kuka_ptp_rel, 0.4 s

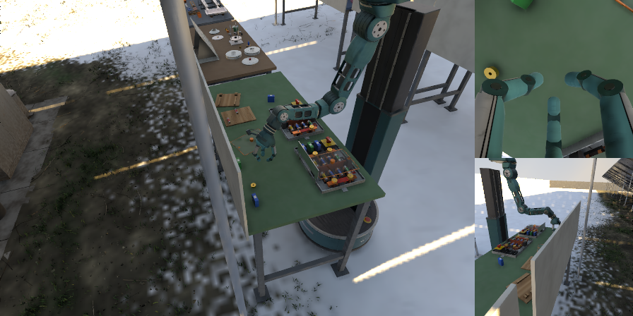R joints 10 12 87 12 -53 161, 544 -65 929, 13 -2 -99, -99 -9 -12, 34, tips 0 -25 153, 22 13 153, -22 13 153. Torso joints 834. Base. Camera 1022 815 1890, -26 -68 -69, -89 44 -9

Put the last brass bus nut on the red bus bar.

PTP_REL {A1 -7.26, A2 15.77, A3 -29.33, A4 7.47, A5 12.91, A6 -10.26}
GRIP(34.1)
